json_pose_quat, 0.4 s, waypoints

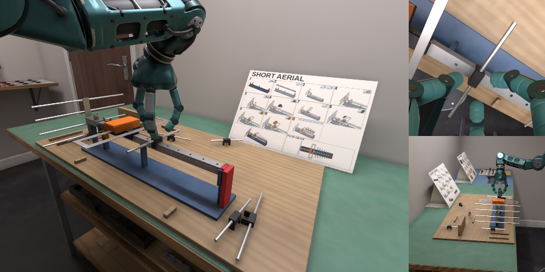R 577 -24 150, 0 0 -100, 7 -100 0, 38, tips 0 -27 153, 24 14 153, -23 13 152. Base. Camera 268 -361 315, 77 51 -38, 56 -82 5
{"arm": {"position": [0.577, -0.024, 0.150], "rotation": [0.002, -0.999, -0.035, 0.000], "gripper": 0.038, "thumb": [0.000, -0.027, 0.153], "index": [0.024, 0.014, 0.153], "middle": [-0.023, 0.013, 0.152]}, "base": [0.000, 0.000, 0.000]}

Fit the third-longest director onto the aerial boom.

{"arm": {"position": [0.576, -0.024, 0.161], "gripper": 0.037, "thumb": [0.000, -0.028, 0.152], "middle": [-0.023, 0.014, 0.152]}}
